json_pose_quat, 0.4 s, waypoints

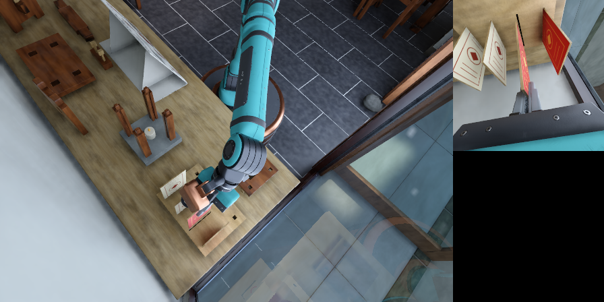R 505 688 213, 56 26 -79, -40 91 1, 3. Camera 561 812 919, -25 -35 -90, -93 34 12
{"arm": {"position": [0.505, 0.688, 0.213], "rotation": [0.315, -0.194, 0.926, 0.073], "gripper": 0.003}}

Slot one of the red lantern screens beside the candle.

{"arm": {"position": [0.521, 0.643, 0.358], "rotation": [0.292, -0.403, 0.855, 0.144], "gripper": 0.000}}
